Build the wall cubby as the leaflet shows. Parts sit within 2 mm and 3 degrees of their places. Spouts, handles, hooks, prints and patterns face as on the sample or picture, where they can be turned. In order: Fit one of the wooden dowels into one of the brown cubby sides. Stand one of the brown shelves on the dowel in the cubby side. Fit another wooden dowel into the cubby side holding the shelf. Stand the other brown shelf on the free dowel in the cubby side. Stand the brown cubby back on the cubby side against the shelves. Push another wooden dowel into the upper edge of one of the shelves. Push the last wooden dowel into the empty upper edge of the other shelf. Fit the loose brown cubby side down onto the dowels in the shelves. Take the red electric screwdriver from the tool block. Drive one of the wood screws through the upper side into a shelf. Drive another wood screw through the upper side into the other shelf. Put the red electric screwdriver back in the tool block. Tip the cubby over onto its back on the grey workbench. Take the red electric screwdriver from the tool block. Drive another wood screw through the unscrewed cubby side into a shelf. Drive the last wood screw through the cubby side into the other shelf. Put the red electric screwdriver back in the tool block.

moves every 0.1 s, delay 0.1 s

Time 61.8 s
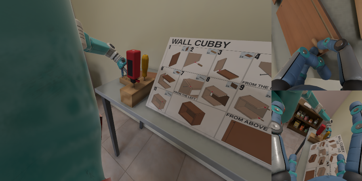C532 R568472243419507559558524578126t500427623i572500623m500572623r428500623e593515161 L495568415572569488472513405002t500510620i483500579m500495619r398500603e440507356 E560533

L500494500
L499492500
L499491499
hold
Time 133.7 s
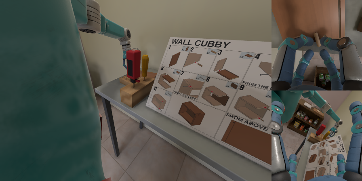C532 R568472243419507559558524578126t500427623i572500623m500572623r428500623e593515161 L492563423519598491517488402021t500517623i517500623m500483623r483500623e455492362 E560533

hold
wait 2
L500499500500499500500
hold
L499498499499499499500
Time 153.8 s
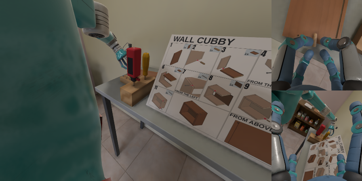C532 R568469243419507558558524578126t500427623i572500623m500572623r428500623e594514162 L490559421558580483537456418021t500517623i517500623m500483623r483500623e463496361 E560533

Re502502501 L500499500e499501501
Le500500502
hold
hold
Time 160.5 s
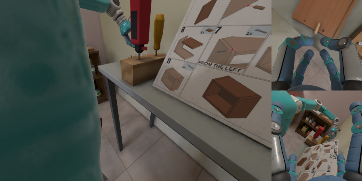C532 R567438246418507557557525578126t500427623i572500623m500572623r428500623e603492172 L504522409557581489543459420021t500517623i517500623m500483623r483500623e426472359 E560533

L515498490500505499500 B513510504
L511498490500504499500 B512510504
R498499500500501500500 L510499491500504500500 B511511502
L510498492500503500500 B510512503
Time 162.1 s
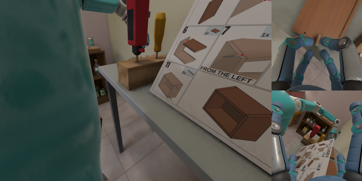C532 R566438246419507559558525577126t500427623i572500623m500572623r428500623e604492172 L513522402556581483535458416021t500517623i517500623m500483623r483500623e431475361 E560533

hold
hold
hold
L499502500499503497500t500499500i499500500r501500500 B500500500
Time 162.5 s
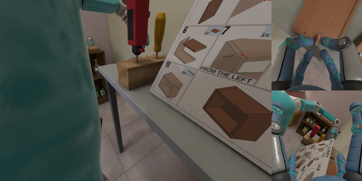C532 R566438246419507559558525577126t500427623i572500623m500572623r428500623e605492172 L513522402556581483535458416021t500517623i517500623m500483623r483500623e431475361 E560533

L499505501498506495500t500495498i493500497m500506498r507500497
L499508502497507494500t500498500i498500500m500502500r502500500
L500507501497508493500t500495498i494500497m500506497r506500497
L499508500497508493500t500501501i502500501m500499501r498500501
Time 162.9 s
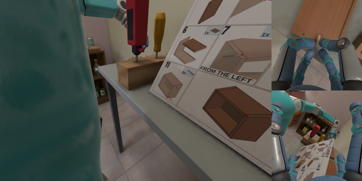C532 R566438246419507559558525577126t500427623i572500623m500572623r428500623e605492172 L513525403561575474522453415015t500514622i513500622m500486622r487500622e434481361 E560533

L500508501496508494500i502500501r498500501
L500508501496508494500i503500502
L500508501497507493500
L499508502497507493500
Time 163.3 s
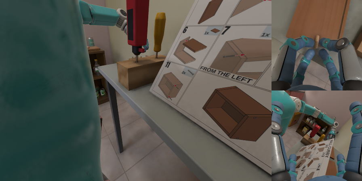C532 R566438246419507559558525577126t500427623i572500623m500572623r428500623e604492172 L513528403564567463507447416017t500515623i515500623m500485623r485500623e440488362 E560533

L499507502497508494500
L500507501497507495500
L500506500498506495500
hold
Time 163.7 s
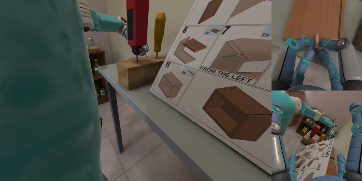C532 R566438246419507559559525577126t500427623i572500623m500572623r428500623e604492172 L513532404566559453493443418017t500515623i515500623m500485623r485500623e449492363 E560533

L499500500500501499500
hold
hold
L501501498
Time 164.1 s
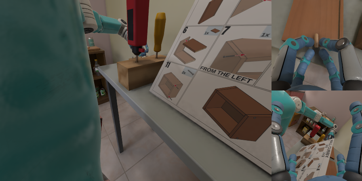C532 R566438246419507559558525577126t500427623i572500623m500572623r428500623e604492172 L513532404566559453492443418017t500515623i515500623m500485623r485500623e450492363 E560533

L503504497
L504505497
L504504497
L504503497
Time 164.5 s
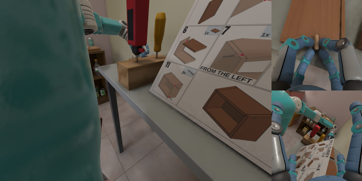C532 R566438246419507559558525577126t500427623i572500623m500572623r428500623e604492172 L515534403566559453492443418017t500515623i515500623m500485623r485500623e450494362 E560533

L503503497
hold
L500499499
L500498499
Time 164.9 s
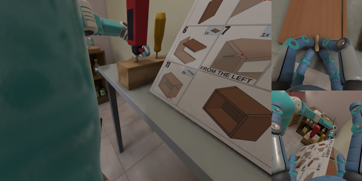C532 R566438246419507559558525577126t500427623i572500623m500572623r428500623e605492172 L516535402566559453492443418017t500515623i515500623m500485623r485500623e450495362 E560533

hold
hold
hold
L500498500500502500500
L500497500500504500500
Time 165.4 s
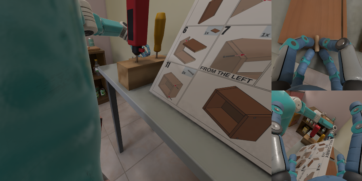C532 R566438246419507559558525577126t500427623i572500623m500572623r428500623e605492172 L516535402565559452491443418017t500515623i515500623m500485623r485500623e451494362 E560533

L500496499500505500500
L500496499500504500500
L499497499500503500500
hold
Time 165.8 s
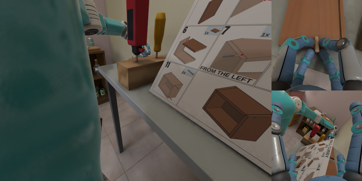C532 R566438246419507559558525577126t500427623i572500623m500572623r428500623e605492172 L516534402562559448487443419017t500515623i515500623m500485623r485500623e456493363 E560533

hold
Lt500496500i496500500m500503500r504500500
Lt500495500i495500500m500504500
Lt500495500i495500500r505500500
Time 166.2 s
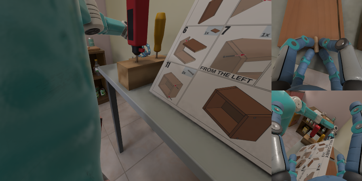C532 R566438246419507559558525577126t500427623i572500623m500572623r428500623e605492172 L516534402562559448486443419013t500512623i513500623m500486623r487500623e456493363 E560533

Lt500495500i495500500m500504500r505500500
Lt500495500i495500500m500505500r503500500
Lt500495500i495500500m500501500r500500499
Li494500500m500499500
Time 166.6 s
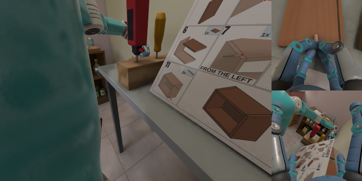C532 R566438246419507559558525577126t500427623i572500623m500572623r428500623e604492172 L516534402562559448486443419005t500508624i509500624m500489624r490500623e456493363 E560533

Lt500497498i495500498m500505498r505500498
Lt500494496i490500494m500512494r511500495
Li492500494m500510495r510500496
Lm500508496
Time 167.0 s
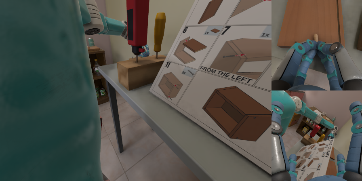C532 R566438246419507559558525577126t500427623i572500623m500572623r428500623e605492172 L516534402562559448486443419000t500505622i506500623m500493622r493500621e456493363 E560533

L500499500i493500495m500506497
Lr506500497
hold
Lt500497500i496500500m500503501r502500501
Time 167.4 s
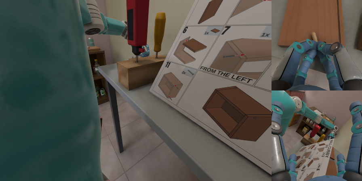C532 R566438246419507559558525577126t500427623i572500623m500572623r428500623e605492172 L516534402562559448486443419000t500506623i507500623m500493622r494500622e456493363 E560533

hold
Lt500497500i495500500r503500501
Lt500496498i495500497m500504498r503500498
Lt500492495i488500493m500511494r510500494
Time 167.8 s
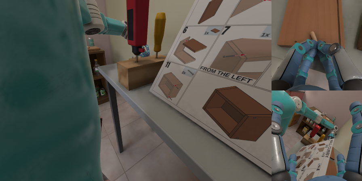C532 R566438246419507559558525577126t500427623i572500623m500572623r428500623e605492172 L516534402562559448486443419000t500506624i507500625m500492624r492500624e456493363 E560533

hold
Lt500492496i489500494m500509495r509500495
Lm500509495
hold
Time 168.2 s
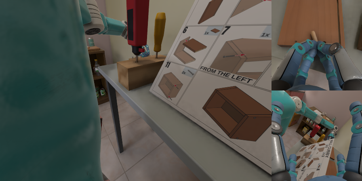C532 R566438246419507559558525577126t500427623i572500623m500572623r428500623e605492172 L516534402562559448486443419000t500506624i507500624m500493624r493500623e456493363 E560533

hold
hold
hold
L500497499
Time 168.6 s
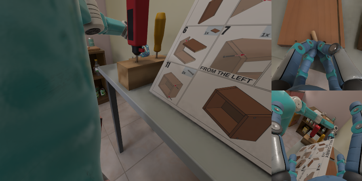C532 R566438246419507559558525577126t500427623i572500623m500572623r428500623e605492172 L516534402562559448486443419000t500506624i507500624m500493624r493500623e456493363 E560533

L500495499
L500494499
L500493499t500491495i487500493m500511494r511500494
L500493499t500490494i486500492m500512493r512500493
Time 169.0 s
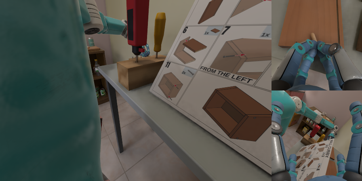C532 R566438246419507559558525577126t500427623i572500623m500572623r428500623e605492172 L516533402562559448486443419000t500506624i507500624m500493624r493500623e455493363 E560533

L500494499t500489494i484500491m500514492r514500492
L500496499t500488493i483500490m500515491r515500491
Lt500487492i482500488m500517489r517500490
Lt500490494i485500491m500513492r513500492
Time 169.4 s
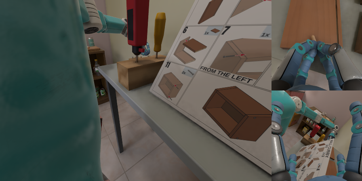C532 R566438246419507559558525577126t500427623i572500623m500572623r428500623e605492172 L517531401562559448486443419000t500506624i507500624m500494623r493500623e455492363 E560533

Lt500495497i493500496m500505497r505500497
L500498499t500496497i494500496
L501494499502501501500t500500498i498500497m500501498r501500498
L501490499504502503500t500508499i507500499m500493499r493500500
L502491498508504506500t500513499i512500499m500488499r488500500
L502495498511506508500t500512500i512500500m500488500
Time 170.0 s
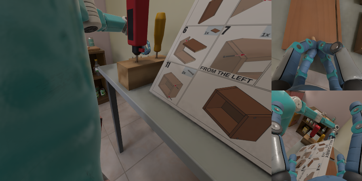C532 R566438246419507559558525577126t500427623i572500623m500572623r428500623e605492172 L517529401559563449486446417006t500510623i510500623m500491622r490500623e453490363 E560533

L503497498512506509500m500492501
L504498498513506509500i504500500
L504498497513507509500i501500500
L504498497513507509500t500499500
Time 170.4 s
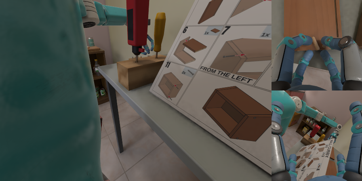C532 R566438246419507559558525577126t500427623i572500623m500572623r428500623e605492172 L518529400545579458484460410025t500520623i520500623m500481623r481500623e452486364 E560533

L504498498513507509500t500499500
L503498497513507509500
L503498497512507509500
L503498497512507509500
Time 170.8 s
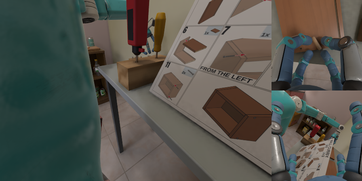C532 R566438246419507559558525577126t500427623i572500623m500572623r428500623e604492172 L520529400529591470479476405025t500519623i520500623m500481623r480500623e453483365 E560533

L504498497513507509500e502489501
L504498497513506509500e503491501
L504498497512506509500
L504499497511506508500
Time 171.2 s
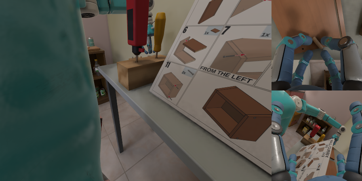C532 R566438246419507559558525577126t500427623i572500623m500572623r428500623e605492172 L521529399514598486471491405025t500519623i520500623m500481623r480500623e455480365 E560533

L503499497509505506500
L501498498507504505500
L500498499
hold
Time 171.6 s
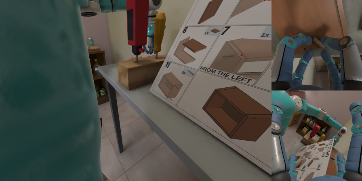C532 R566438246419507559558525577126t500427623i572500623m500572623r428500623e604492172 L522529398504600498465500406025t500519623i520500623m500481623r480500623e456479365 E560533

hold
hold
Lt500503501i503500502m500497501r496500502
Lt500516504i515500504m500484504r485500504
Lt500534505i550500500m500465505r452500501
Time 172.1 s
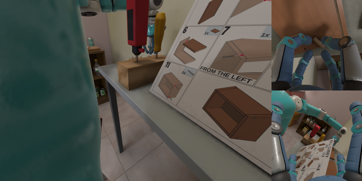C532 R566438246419507559558525577126t500427623i572500623m500572623r428500623e604492172 L522530398504600498465500406032t500523624i523500625m500477624r476500625e456479365 E560533

Lt500544501i568500488m500454500r435500490
Lt500538496i560500483m500460496r442500484
Lt500524495r466500485
Li514500490r485500490
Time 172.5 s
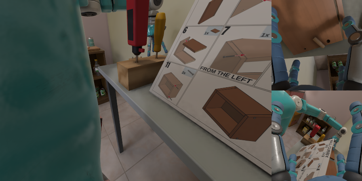C532 R566438246419507559558525577126t500427623i572500623m500572623r428500623e604492172 L522530398504600498465500406124t500569625i590500614m500432625r412500616e456479365 E560533

Li506500495r493500494
Li503500497r495500496
Lt500491500i503500497m500508500r496500496
Lt500487500m500511500
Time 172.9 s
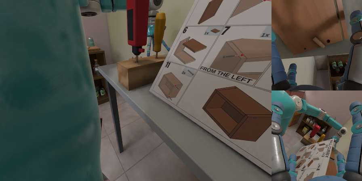C532 R566438246419507559558525577126t500427623i572500623m500572623r428500623e604492172 L522530398504600498465500406126t500571624i595500610m500430624r407500611e456479365 E560533

Lm500511499r497500497
Lt500491499m500510499
Lt500494499m500510499
Lt500495500m500512500
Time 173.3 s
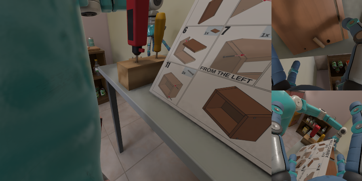C532 R566438246419507559558525577126t500427623i572500623m500572623r428500623e604492172 L522530398504600498465500406098t500556623i597500608m500445623r407500611e456479365 E560533

Lt500495500m500512500
Lt500493500m500513498
Lt500492500m500512495
Lt500492500m500512491
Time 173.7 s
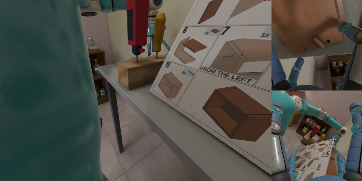C532 R566438246419507559558525577126t500427623i572500623m500572623r428500623e604492172 L522530398504600498465500406075t500549623i597500608m500461620r407500611e456479365 E560533

Lt500492499m500513490
Lt500493498m500511493
Lt500492494m500511496
Lt500490492m500510499
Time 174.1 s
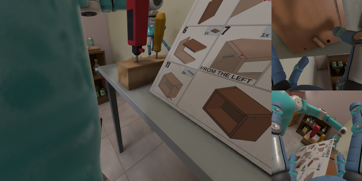C532 R566438246419507559558525577126t500427623i572500623m500572623r428500623e604492172 L522530398504600498465500406052t500539620i597500608m500474612r407500611e456479365 E560533

Lt500488490m500512499
Lt500489493m500505500
Lt500492496m500506499
Lt500494499m500503500
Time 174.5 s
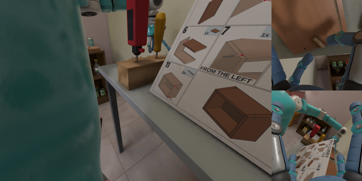C532 R566438246419507559558525577126t500427623i572500623m500572623r428500623e604492172 L522530398504600498465500406032t500527611i597500608m500482611r407500611e456479365 E560533

Lt500495500
Lt500495500
Lt500494500
Lt500495500
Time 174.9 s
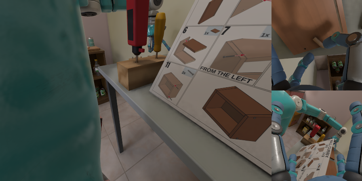C532 R566438246419507559558525577126t500427623i572500623m500572623r428500623e604492172 L522530398504600498465500406024t500521611i597500608m500484611r407500611e456479365 E560533

Lt500495500
Lt500499499i499500501m500503499
Lt500497497i497500503m500506496r499500499
Lt500499500i500500501m500499500r498500498
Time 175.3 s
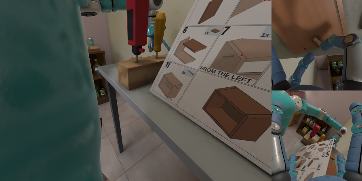C532 R566438246419507559558525577126t500427623i572500623m500572623r428500623e604492172 L522530398504600498465500406017t500517610i596500609m500486610r407500611e456479365 E560533

Lm500498501
Lr498500498
Li501500499
Lr498500498
Li502500498r496500496
hold
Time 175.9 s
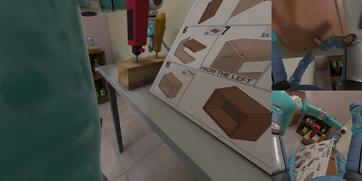C532 R566438246419507559558525577126t500427623i572500623m500572623r428500623e604492172 L522530398504600498465500406018t500516611i595500610m500484611r408500612e456479365 E560533

hold
L499506499
L499512499
L498513499
L499510500
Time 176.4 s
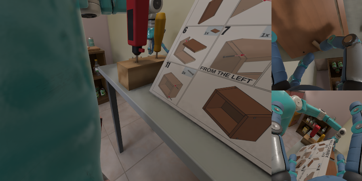C532 R566438246419507559558525577126t500427623i572500623m500572623r428500623e604492172 L522534398504600498465500406018t500516611i595500610m500484611r408500612e456481365 E560533

L499507499
L499505499
L500504500
L500504500
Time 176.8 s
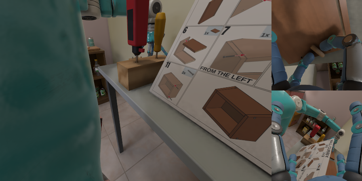C532 R566438246419507559558525577126t500427623i572500623m500572623r428500623e605492172 L522537398504600498465500406018t500516611i595500610m500484611r408500612e456482365 E560533

hold
L499500499
hold
hold
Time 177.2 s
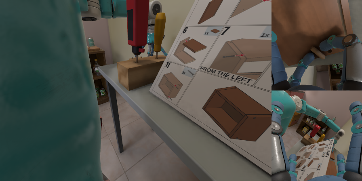C532 R566438246419507559558525577126t500427623i572500623m500572623r428500623e604492172 L522538398505600498465500406018t500516611i595500610m500485611r408500612e456483365 E560533

hold
Lt500496500m500505500
hold
Lt500496500
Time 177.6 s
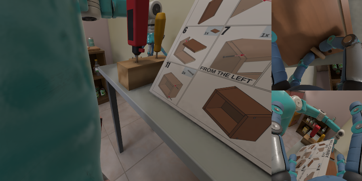C532 R566438246419507559558525577126t500427623i572500623m500572623r428500623e604492172 L522538398504600498465500406012t500513611i595500610m500487611r408500612e456483365 E560533

Lt500496500m500504500
Lt500496501m500504501
Lt500496501m500504501
Lt500501500m500500501
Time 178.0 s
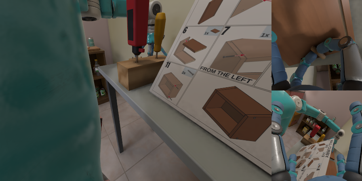C532 R566438246419507559558525577126t500427623i572500623m500572623r428500623e605492172 L522538398504600498465500406004t500509611i595500610m500491612r408500612e456483365 E560533

Lt500499498i501500499m500503497r497500497
Lt500498497i498500502m500505495r499500500
Li495500504m500504497r502500502
Lt500497499i495500504r503500502
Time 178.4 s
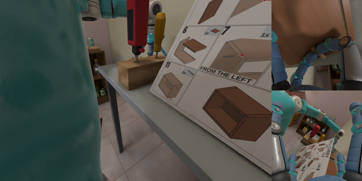C532 R566438246419507559558525577126t500427623i572500623m500572623r428500623e604492172 L522538398504600498465500406004t500509610i592500613m500492610r409500613e456483365 E560533

Li495500504r504500503
Li496500503r504500503
Lm500504498r505500503
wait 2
Lr504500502
hold
Li498500501r504500502
hold
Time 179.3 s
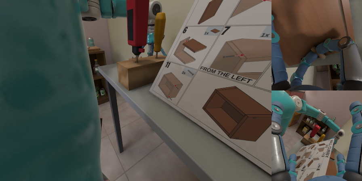C532 R566438246419507559558525577126t500427623i572500623m500572623r428500623e604492172 L522538398505600498465500406003t500509610i588500615m500492610r420500619e456483365 E560533

hold
L499497500i496500503
L499495500i495500503r501500501
L500493500
L500493500t500497498i499500501
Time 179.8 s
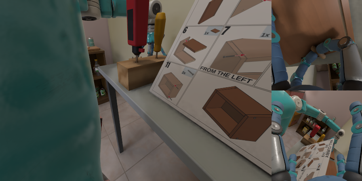C532 R566438246419507559558525577126t500427623i572500623m500572623r428500623e604492172 L522536398504600498465500406003t500509610i583500618m500492610r420500620e456482365 E560533

Li498500501
hold
Li500500499
Li499500500
Li502500499r498500499
Li504500498r496500498
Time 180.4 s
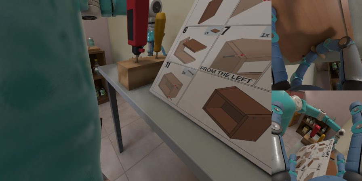C532 R566438246419507559558525577126t500427623i572500623m500572623r428500623e604492172 L522536398504600498465500406003t500508610i586500616m500492610r417500618e456482365 E560533

hold
L499498499i504500498r496500498
Lr497500498
hold
Li501500499
Li501500499r498500499
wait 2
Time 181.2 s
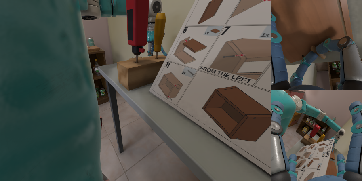C532 R566438246419507559558525577126t500427623i572500623m500572623r428500623e604492172 L522536398504600498465500406003t500508610i586500616m500492610r414500617e456482365 E560533

L500489500
L499480499500501500500
L499477498501503500500
L498481497501506500500
